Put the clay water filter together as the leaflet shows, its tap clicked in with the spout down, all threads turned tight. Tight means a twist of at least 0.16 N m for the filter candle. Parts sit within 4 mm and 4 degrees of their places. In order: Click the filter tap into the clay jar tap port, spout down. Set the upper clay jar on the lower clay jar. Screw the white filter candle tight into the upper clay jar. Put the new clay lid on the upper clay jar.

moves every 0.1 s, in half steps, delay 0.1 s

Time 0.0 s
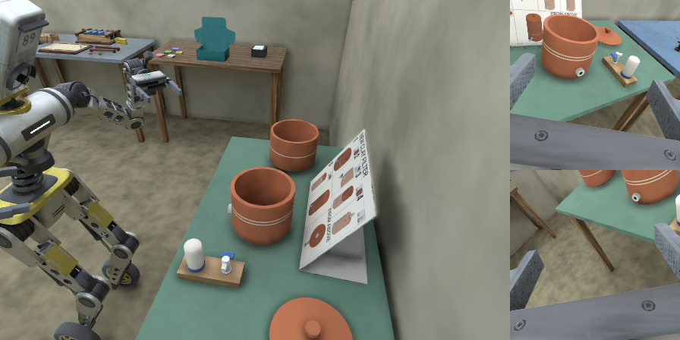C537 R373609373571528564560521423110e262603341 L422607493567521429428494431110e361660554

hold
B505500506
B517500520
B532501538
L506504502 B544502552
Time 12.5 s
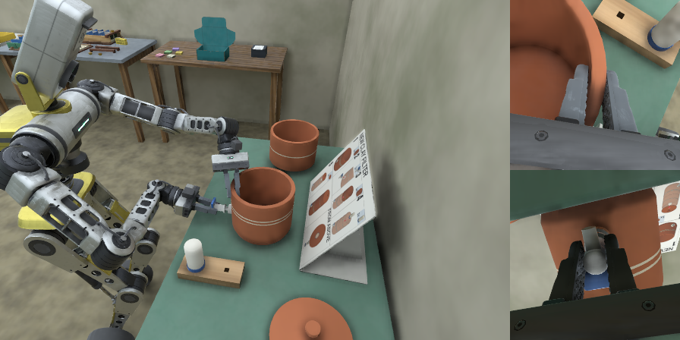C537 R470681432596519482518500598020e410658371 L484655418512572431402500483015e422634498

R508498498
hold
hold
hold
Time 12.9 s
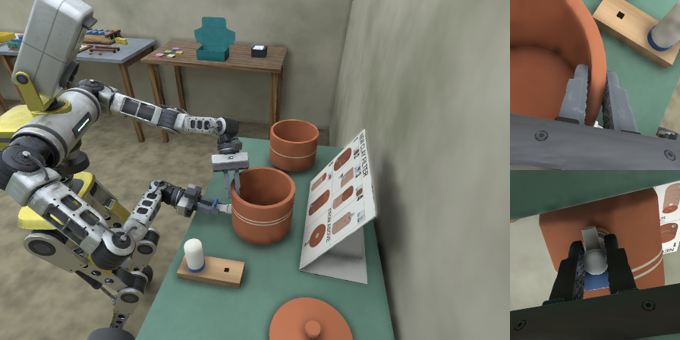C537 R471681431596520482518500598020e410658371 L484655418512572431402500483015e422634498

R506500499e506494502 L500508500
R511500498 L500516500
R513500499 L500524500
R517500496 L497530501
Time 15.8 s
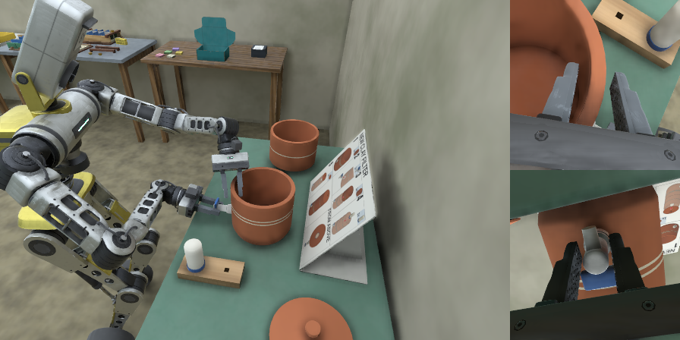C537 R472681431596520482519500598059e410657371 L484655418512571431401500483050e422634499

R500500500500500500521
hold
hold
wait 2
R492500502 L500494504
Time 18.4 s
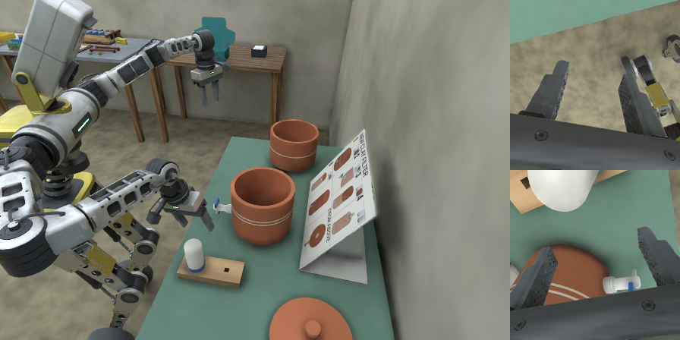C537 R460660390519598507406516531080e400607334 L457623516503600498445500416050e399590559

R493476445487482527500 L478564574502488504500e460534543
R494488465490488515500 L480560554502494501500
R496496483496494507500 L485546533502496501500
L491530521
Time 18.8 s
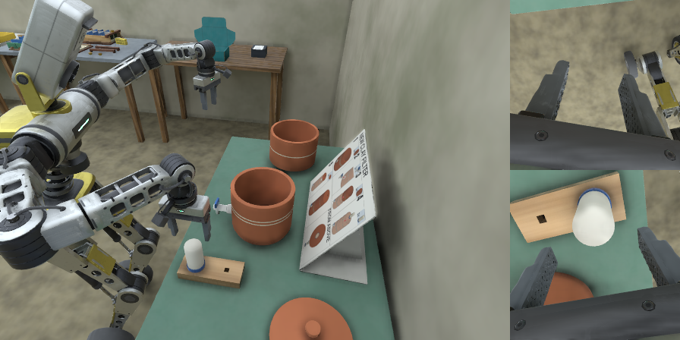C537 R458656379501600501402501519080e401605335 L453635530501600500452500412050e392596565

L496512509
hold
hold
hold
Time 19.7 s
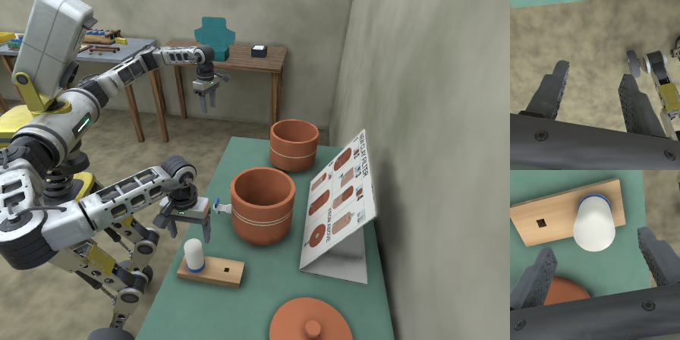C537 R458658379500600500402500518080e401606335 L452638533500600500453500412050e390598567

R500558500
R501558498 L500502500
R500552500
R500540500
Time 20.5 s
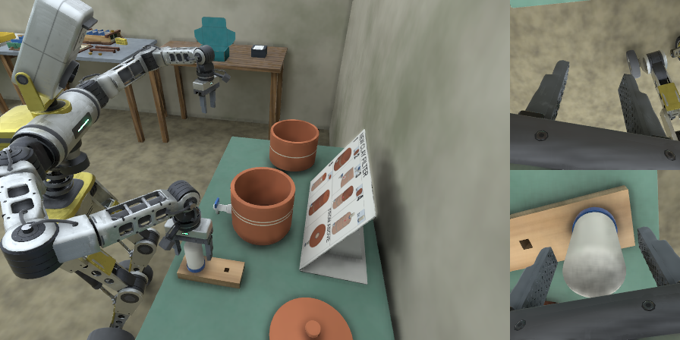C537 R458674379500600500402500518080e401612335 L452639533500600500453500412050e390598567

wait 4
R502500501
hold
hold
hold
R500500500499500502462
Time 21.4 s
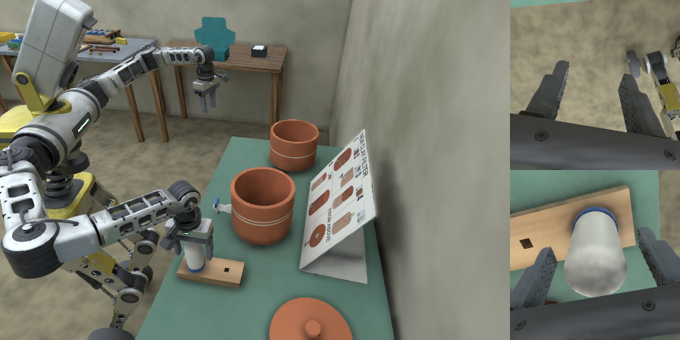C537 R459674379500600500402500518080e401612335 L452638533500600500453500412050e390598567

hold
hold
hold
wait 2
R500484500
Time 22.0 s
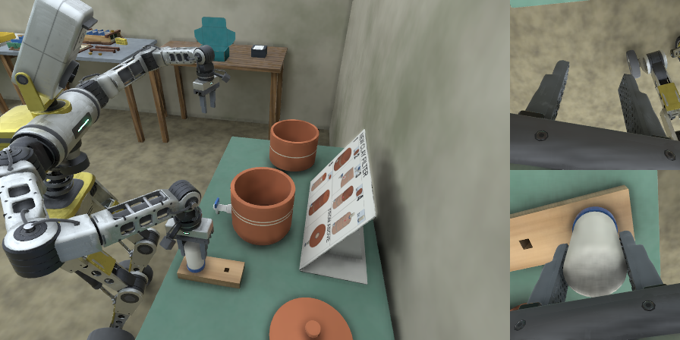C537 R459674379499600500402500518047e402612335 L452638533500600500453500412050e390598567

R500468500
R500450500
R500436500
R500430500
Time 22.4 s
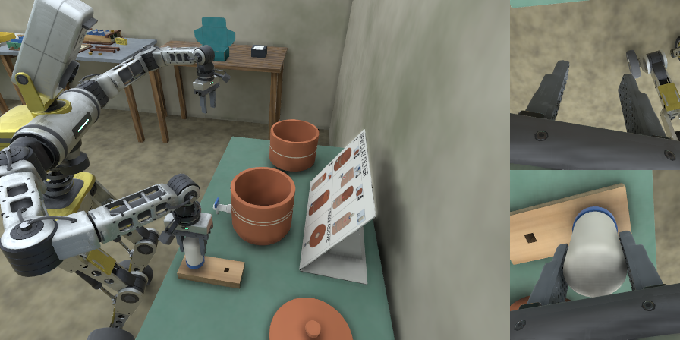C537 R459666379500600500402500518047e401609335 L452639533500600500453500412050e390598567

R500434500
R499450502
R500464500
R500482500e501484503
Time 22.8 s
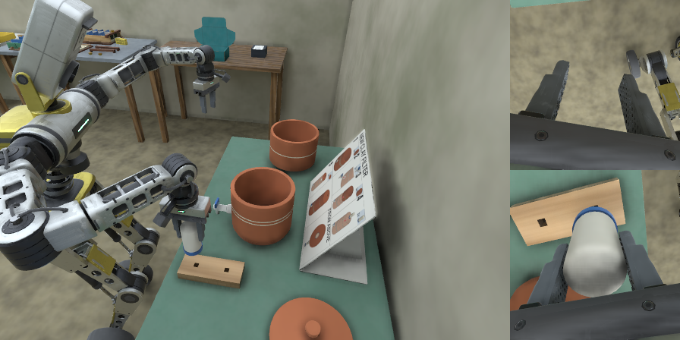C537 R458654379500600500402500518047e401606335 L452638533500600500453500412050e390598567

Re498492499
hold
L500500500
R500500500 B501500500
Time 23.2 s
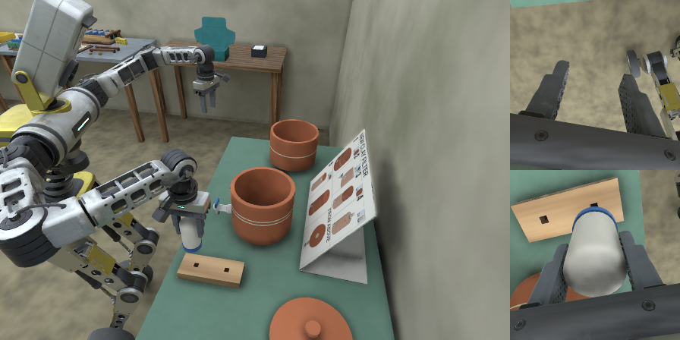C537 R458652379500600500402500518047e402604335 L452638533500600500453500412050e390597567

B508500497
B519500492
B533500486
B545499481
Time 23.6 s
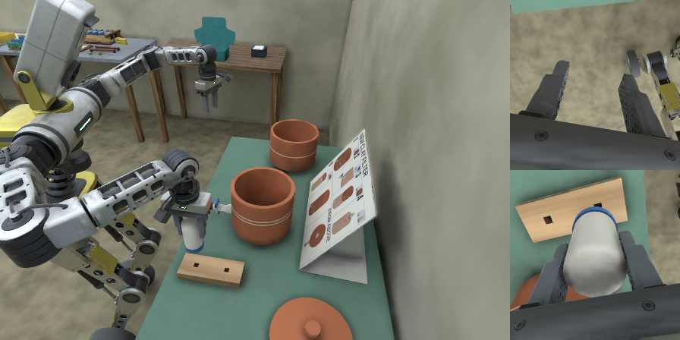C537 R462652377500600500402500520047e407604334 L459638532500600500451500413050e401597566

B554499477
B559499475
B561498474
L501500498 B559498475
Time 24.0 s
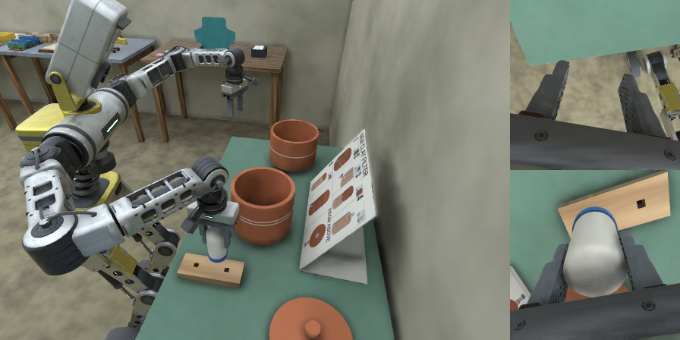C537 R482652369500600500404500527047e423604330 L489638523500600500445500416050e435597562

R499500497 B554499477
B546499480
B535499484
R499498502 L496498502 B523500490
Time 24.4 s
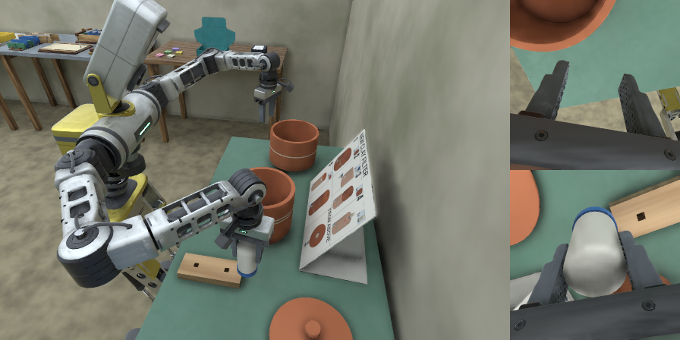C537 R499652359499600500406499533047e436604325 L517639513500600500440500420050e463597555

L496498502 B510500496
hold
hold
R498498499
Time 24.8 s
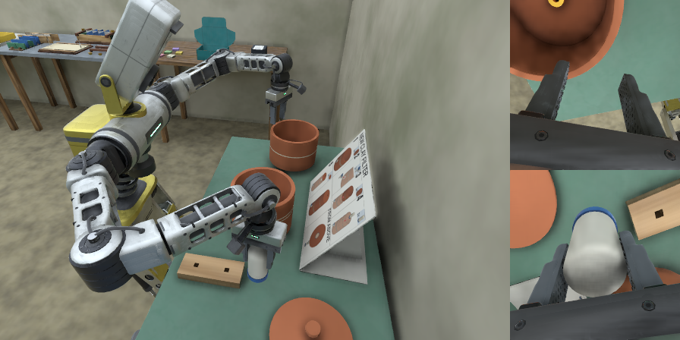C537 R502652358499600500406500535047e438604324 L521638511500600500439500421050e466597555

hold
hold
hold
L505510492500502500500
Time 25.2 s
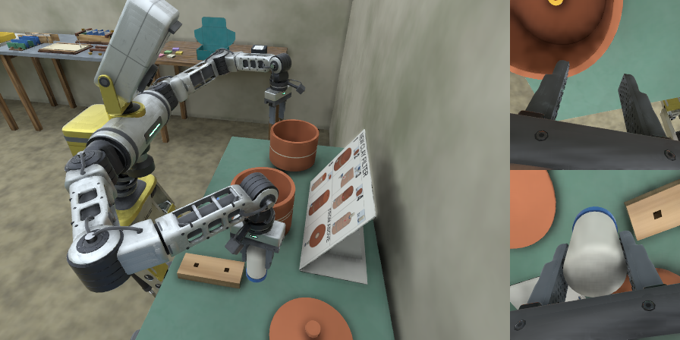C537 R501652358499600500406500535047e438604324 L521638511500600500439500421050e466597555

L510522480
L516534472500504500500
L518540469500506500500
L516534472498506499500
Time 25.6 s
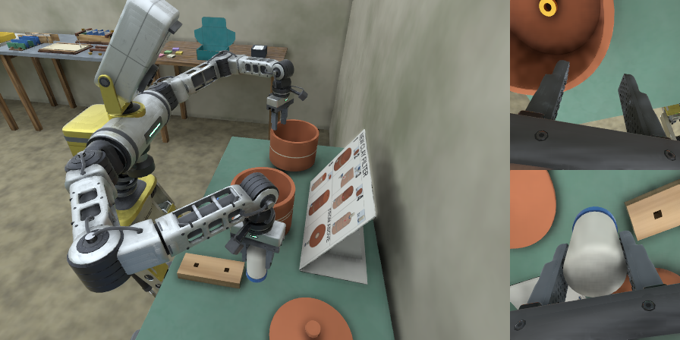C537 R502652358499600500406500535047e438604324 L524645505500600500436500423050e470599551

L511524479
L505512489
hold
L500500500
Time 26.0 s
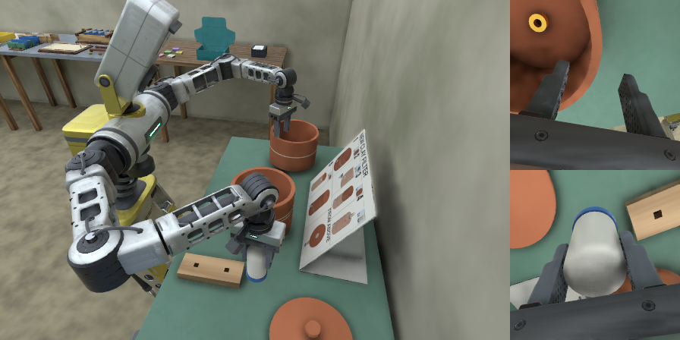C537 R502652358499600500406500535047e438604324 L526648502500600500435500424050e471600550

hold
L500502500
L500514500
L499530502
L499546502
L499560502
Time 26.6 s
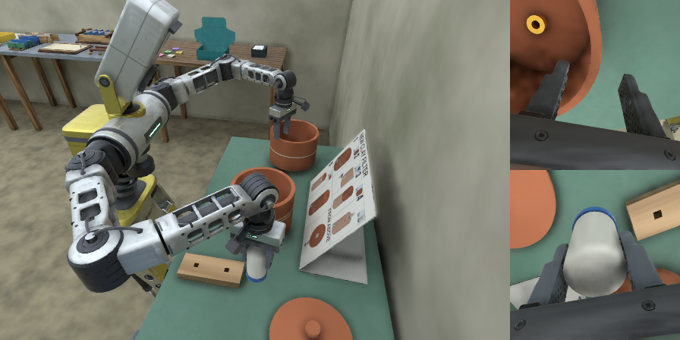C537 R502652358499600500406500535047e438604324 L526652502500600500435500424050e471601550

L499566502
L500566500
L500556500500502500500
L500546500
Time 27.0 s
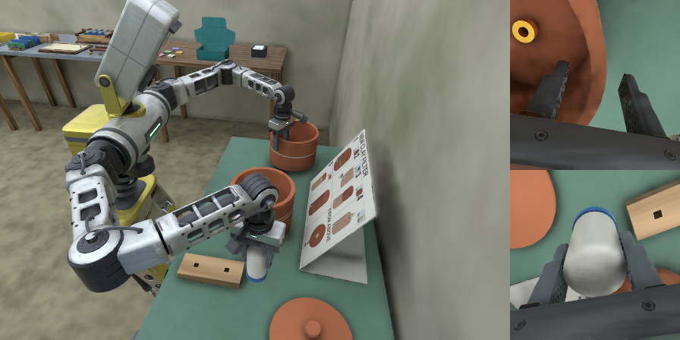C537 R502652358499600500406500535047e438604324 L526667503500600500435500424050e472607551

L500534500
L500522500
L500512500
hold
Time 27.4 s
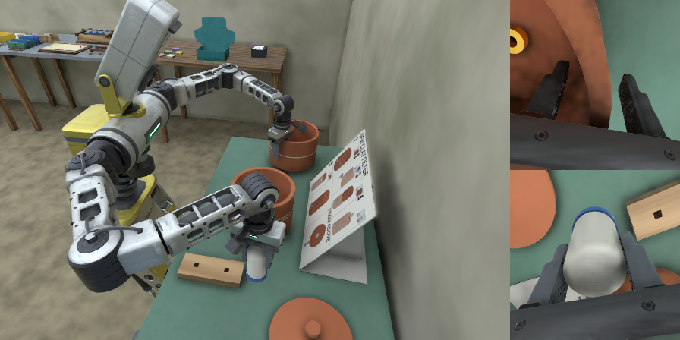C537 R502652358499600500406500535047e438604324 L526673503500600500435500424050e472609550

hold
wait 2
L500498500500500500460
L500500500500500500460
L500500500500500500460
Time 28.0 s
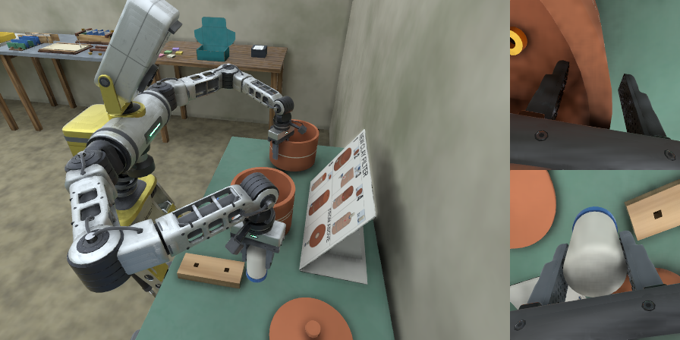C537 R502652358499600500406500535047e438604324 L526674503500600500435500424026e472610550

L500500500500500500489
hold
hold
L497482501e501486498
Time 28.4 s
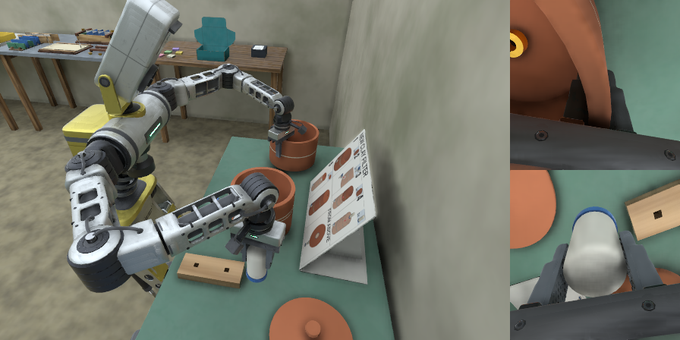C537 R502652358499600500406500535047e438604324 L526674503500600500433500426010e472610550

L497464501500496500500
L498440499503504499500
L500422496506518494500
L503414485509530487500
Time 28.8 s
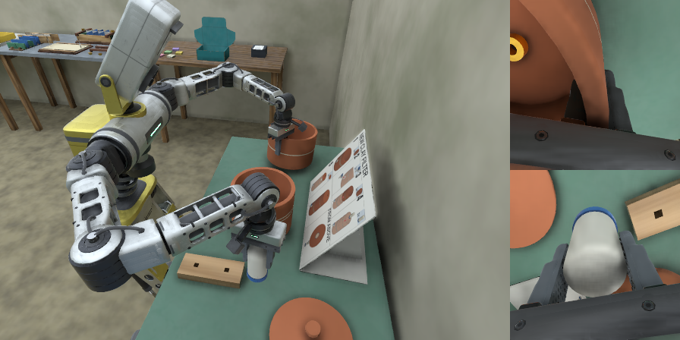C537 R502652358499600500406499535047e438604324 L524668503495600496431493428009e472606551

L496402476508536488500
L490406472508538491500
L488418471508538488500
L484428466508536488500
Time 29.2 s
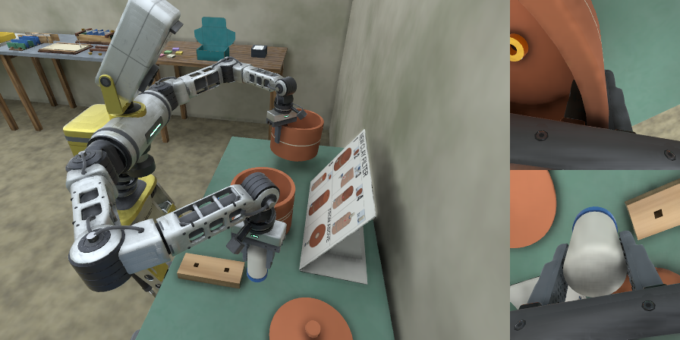C537 R502652358499600500406499535047e438604324 L523652497495600497414494450009e473601548

L483430460505536489500
L482430458505536489500
L479432455503538488500e507470481
L477436454504536486500e506468480
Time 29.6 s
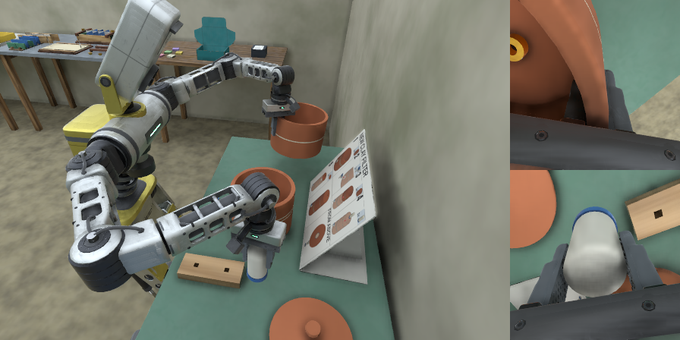C537 R502652358499600500406499535047e438604324 L518640488494600498403494476009e476596543

L477438452503536488500e507470478
L476440449501536487500e506468476
L474444448500536486500e506470476
L471448445499536487500e506470473
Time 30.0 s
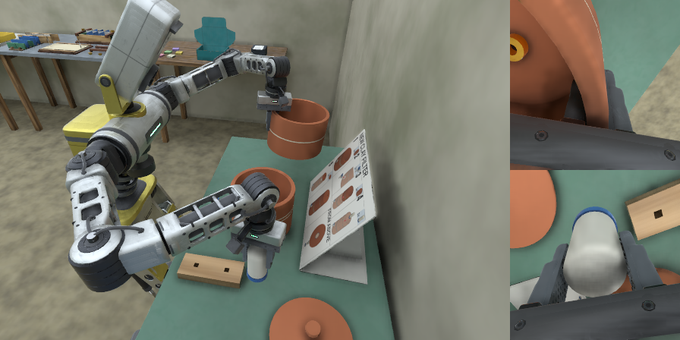C537 R502652358499600500406499535047e438604324 L512629478494600500400494505009e479591537

L472450444499536487500e507472471
L470454443499536487500e506474468
L469458442497536486500e501464469
L467464441496536488500e496458469
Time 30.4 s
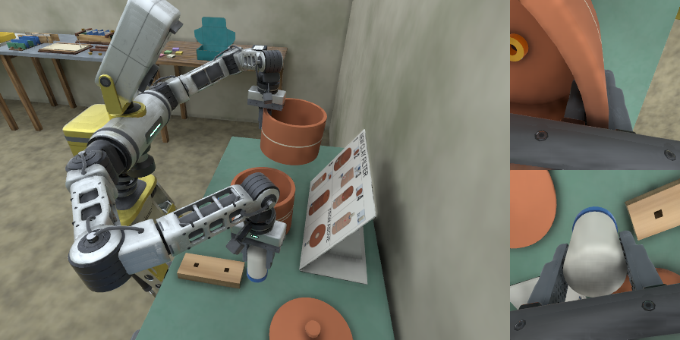C537 R502652358499600500406499535047e438604324 L505622466494600501406494533009e481585528

L467468441496536488500e499466468
L469476442496536488500e502480468
L469482442493536488500e503486469
L469492444492534490500e506494473
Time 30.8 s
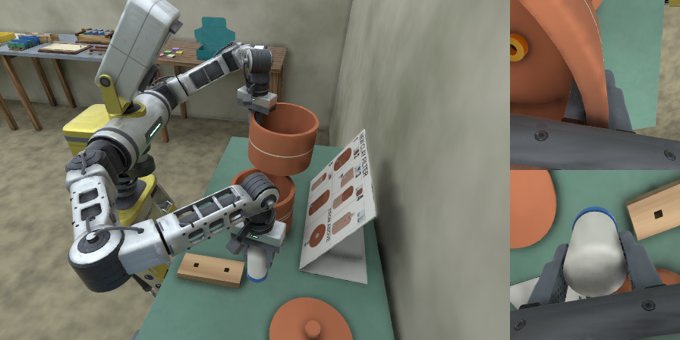C537 R502652358499600500406499535047e438604324 L498619453495600503419494559009e483581518

L472502451492534490500e505498477
L481510466492528490500e505504489
L490512479492522490500e503508502
L498512492492510490500e501508510
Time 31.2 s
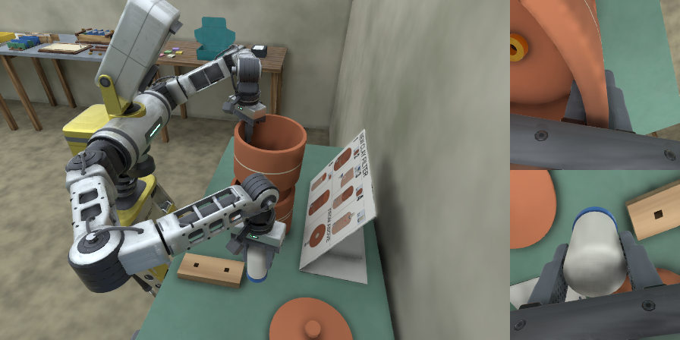C537 R502652357499600500406499535047e438604324 L492623444496600504436494577009e485583512

L499510497491504492500e499506516
Le498502518
L500488496486500489500
L500486496485500486500
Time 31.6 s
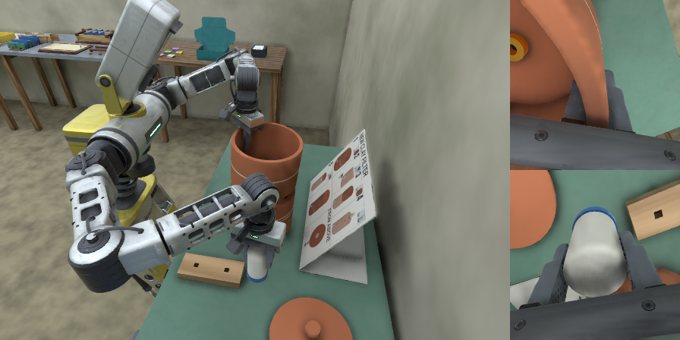C537 R502652358499600500406499535047e438604324 L492627444496600504439494579009e486584513

L499486497487500487500
hold
hold
hold
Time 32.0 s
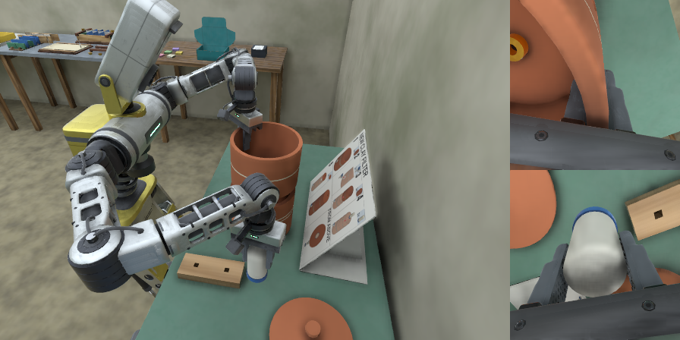C537 R502652358499600500406499535047e438604324 L492627444498600502439498579009e485584514

hold
hold
L500484496
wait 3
L499488497
L498492496489500491500
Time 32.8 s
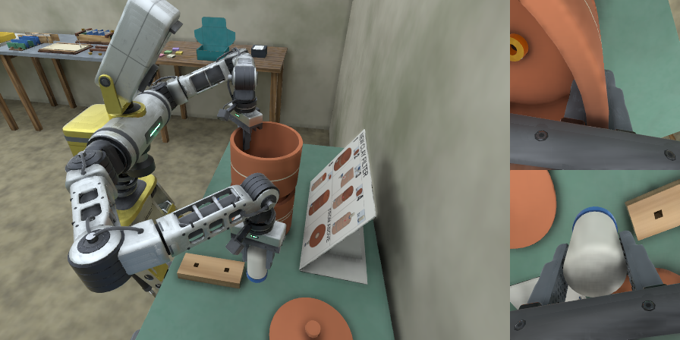C537 R502652358499600500406499535047e438604324 L492627443498600502439498579009e485584513

L499496494488502490500
L499498494
L499496494488502490500e497498505
L498496496488502490500
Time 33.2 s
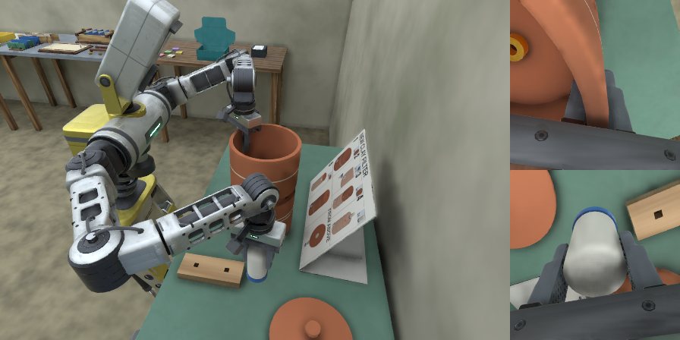C537 R502652358499600500406499535047e438604324 L491629443499600500440499580009e486585514

L498496496488502490500
L499496497488502490500
L500496496
L499496497
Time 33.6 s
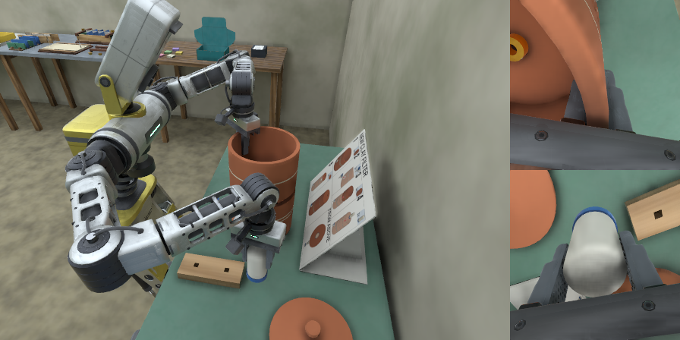C537 R502652358499600500406499535047e438604324 L491631443501600498441502581009e486587515

L501496498
L501496498
L502498497
L499498497e498500499
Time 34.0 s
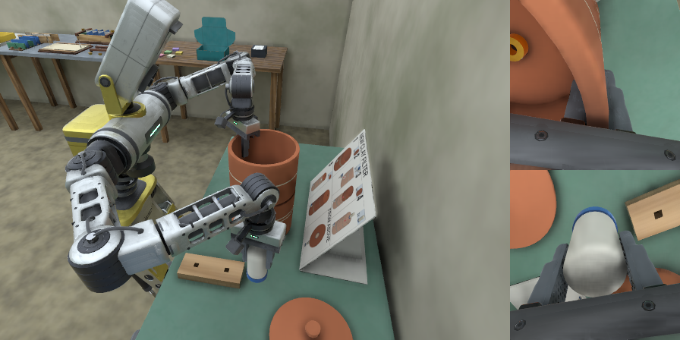C537 R502652358499600500406499535047e438604324 L491634443501600498441502581009e486588515

L499496497493498493500e499498494
L501498498e498500499
L501500498e497498501
L501500498491500492500e498498499
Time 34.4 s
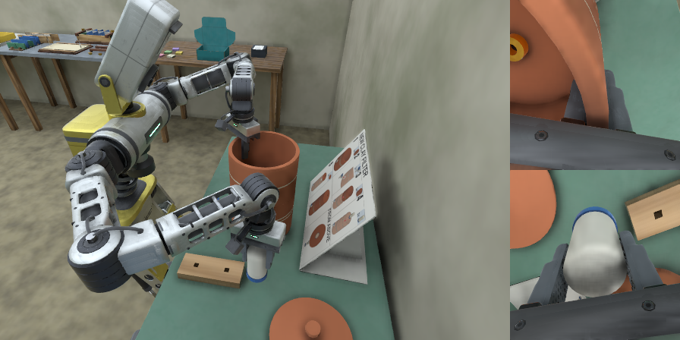C537 R502652358499600500406500535047e438604324 L491634442500600500441500580009e487588514

hold
hold
hold
L500488500
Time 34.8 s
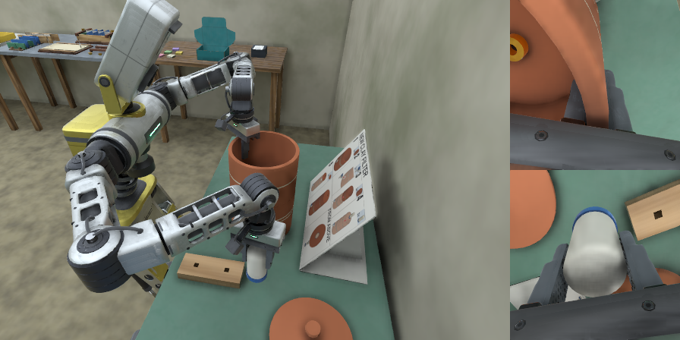C537 R502652358499600500406499535047e438604324 L491634443500600499441501580009e486588514

hold
hold
hold
L497486501
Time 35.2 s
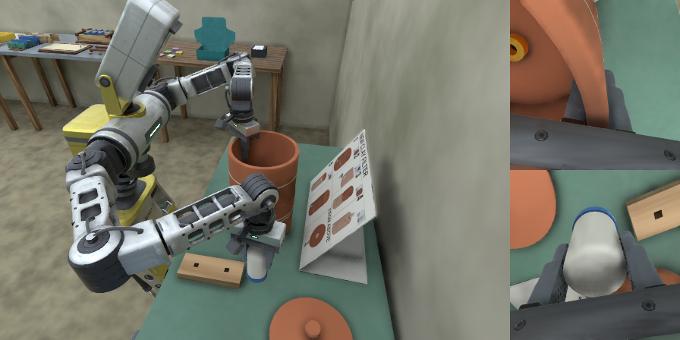C537 R502652358499600500406499535047e438604324 L491634443500600500441500581009e486588515

hold
hold
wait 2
L497486501491500492500
hold
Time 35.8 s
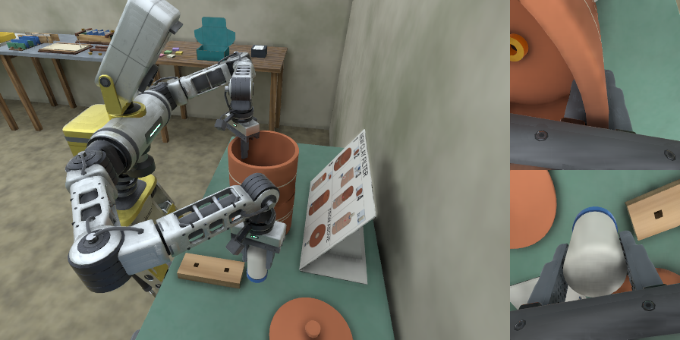C537 R502652358499600500406499535047e438604324 L490634443500600499440501580009e486588515

hold
hold
R497482508500498500500 L498486499493502493540
R496462517498496499500 L498498499502502501540
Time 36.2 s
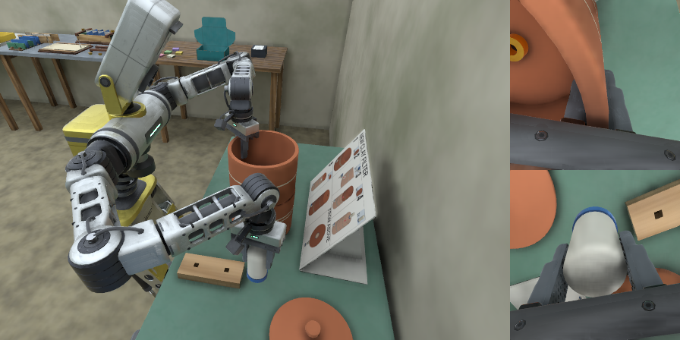C537 R502652358499600500406499534047e438604325 L490634443501600499440501580009e486587516

R497440527498492496500 L498504503502502501529
R502426534499488494500 L502508501500500500500
R503410543497484493500 L504492498500500500500
R502396549497482493500 L503476495
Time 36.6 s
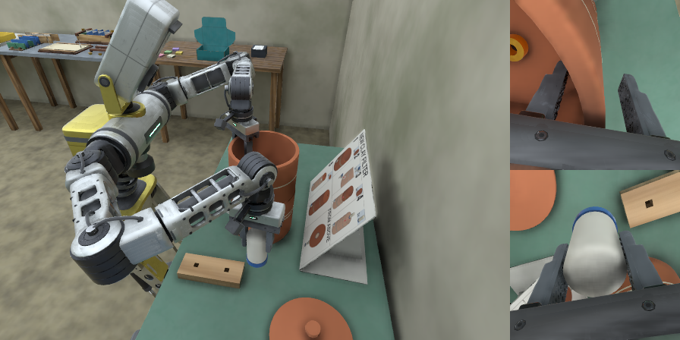C537 R502638364502600499404503528047e442598328 L490634443500600500440500580050e486587514

R503394554496480495500e525438535 L502448497
R504396557496478495500e518418542 L501424498499500502500
R505398563496478495500e513412549 L497410501494492501500
R506404568498478496500e512414558 L494408501489482502500
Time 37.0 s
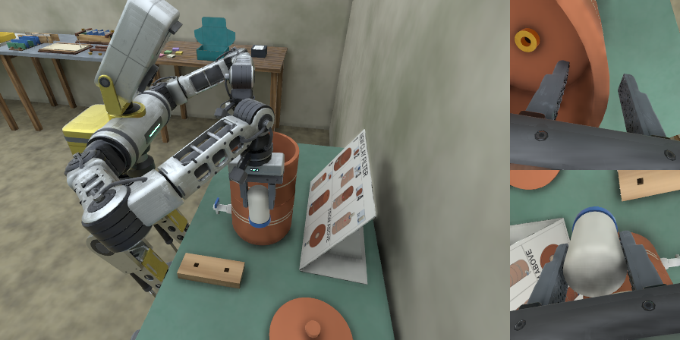C537 R503615376507600496401507512047e446582337 L491621442499600499440500580050e484581513

R505412577498476499500e510418569 L490418508480466506500
R506420587497476501500e510422580 L484430514472452510500
R508436598499476502500e520440587 L480438520469448511500
R508454605500476504500e532464587 L478444524467446510500
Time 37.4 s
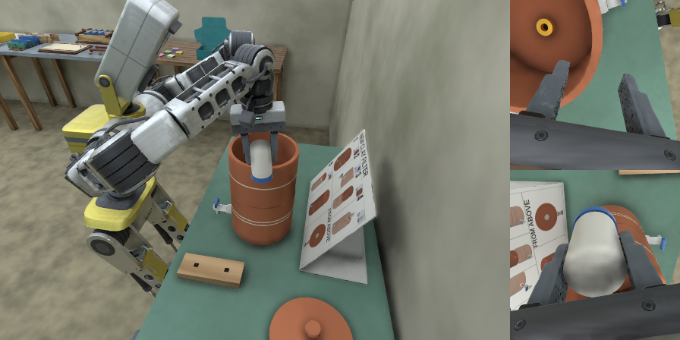C537 R504596394508600496401508494047e450566354 L488603444497598482419509558050e479576522

R508484610503476507500e538484584 L477448525466446512500
R508514610505478508500e538500577 L477448528466446512500
R505538591505484508500e535514556 L476448530468446513500
R503550566503488507500e528520535 L475446531468448513500
